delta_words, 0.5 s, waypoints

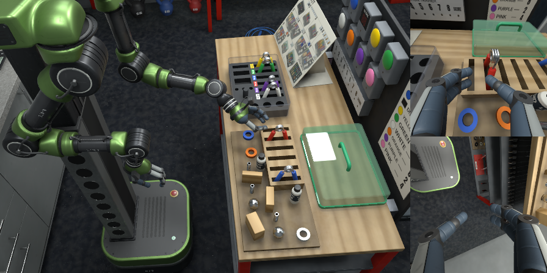R -249 1120 695, 35 94 0, 94 -35 -1, 40, tips 0 -29 145, 12 28 146, -12 28 146. L 170 1109 951, 84 55 -3, -5 2 -100, 23, tips 0 21 145, 12 -19 147, -12 -19 147. Base. Camera 2077, -4 78 63, 100 6 0

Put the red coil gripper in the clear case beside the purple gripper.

R right 0 tipaway 0 open 1t500500500i500500500m500500500 L down 6 near 34 tipaway 0 close 1i500500500m500500500 B500500500
